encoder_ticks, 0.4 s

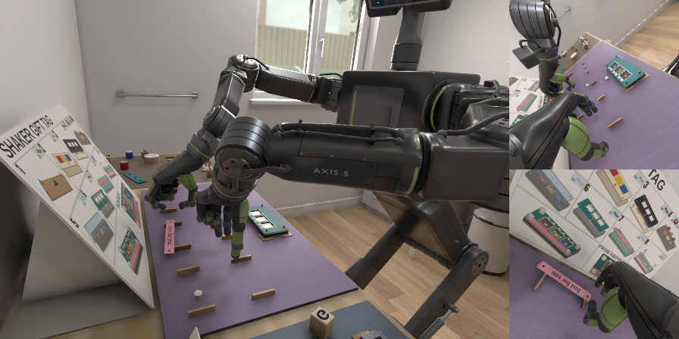R joints 102 15 -117 85 -118 62 -89, 596 -51 47, 2 -1 -100, 99 -15 2, 14, tips 17 26 106, 17 68 108, 6 43 74, -10 40 66, -21 39 60. L joints 83 38 -86 78 116 -67 -60, 525 127 60, 0 0 -100, 4 100 0, 59, tips 15 -10 124, 24 -84 125, 6 -84 125, -10 -40 66, -22 -40 59. Torso joints 338. Base. Camera 683 568 345, -40 -86 -31, -91 40 5
3203,2218,714,3011,705,2758,1039,14,17,26,106,17,68,108,6,43,74,-10,40,66,-21,39,60,2997,2482,1066,2930,3368,1284,1368,59,15,-10,124,24,-84,125,6,-84,125,-10,-40,66,-22,-40,59,338,0,0,2048

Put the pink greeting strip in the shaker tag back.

3163,2114,726,2894,717,2760,1033,14,17,26,106,17,68,108,6,43,74,-10,40,66,-21,39,60,3038,2546,1008,2954,3238,1453,1725,59,15,-9,124,24,-83,125,6,-84,125,-10,-40,66,-22,-40,59,337,0,0,2048
